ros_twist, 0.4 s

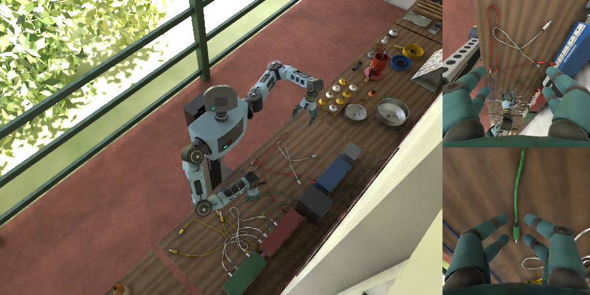R 328 -51 847, 2 4 -100, 91 -42 0, 23, tips 19 -20 131, 19 20 131, -19 19 131, -19 -19 131. L 302 409 1137, 5 -26 -96, 98 17 0, 88, tips 19 52 131, 19 -52 131, -19 -52 131, -19 52 131. Base. Camera 780 -662 2594, -40 35 -85, 71 70 -5

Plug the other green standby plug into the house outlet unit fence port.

right_twist: {linear: {x: 0.000, y: -0.011, z: -0.058}, angular: {x: 0.02, y: -0.01, z: -0.02}}
right_gripper: {position: 0.023}
right_thumb: {thumb_x: 0.000, thumb_y: 0.000, thumb_z: 0.000}
right_index: {index_x: 0.000, index_y: 0.000, index_z: 0.000}
right_middle: {middle_x: 0.000, middle_y: 0.000, middle_z: 0.000}
right_ring: {ring_x: 0.000, ring_y: 0.000, ring_z: 0.000}
left_twist: {linear: {x: 0.000, y: 0.000, z: 0.000}, angular: {x: 0.00, y: 0.00, z: 0.00}}
left_gripper: {position: 0.088}
left_thumb: {thumb_x: 0.000, thumb_y: 0.000, thumb_z: 0.000}
left_index: {index_x: 0.000, index_y: 0.000, index_z: 0.000}
left_middle: {middle_x: 0.000, middle_y: 0.000, middle_z: 0.000}
left_ring: {ring_x: 0.000, ring_y: 0.000, ring_z: 0.000}
cmd_vel: {linear: {x: 0.000, y: 0.000}, angular: {z: 0.000}}
